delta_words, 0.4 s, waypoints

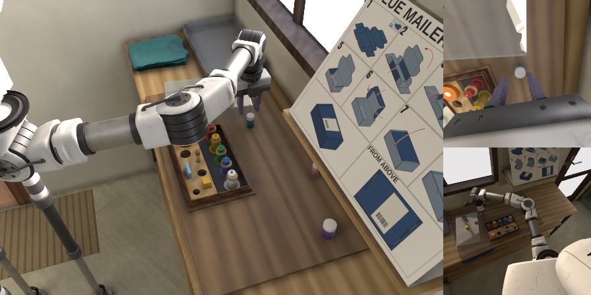R 60 789 944, -1 100 1, 95 1 30, 40. Base. Camera 877, -2 71 70, 100 3 0

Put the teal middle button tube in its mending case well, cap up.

R right 5 down 4 away 4 tipaway 0 B500500500
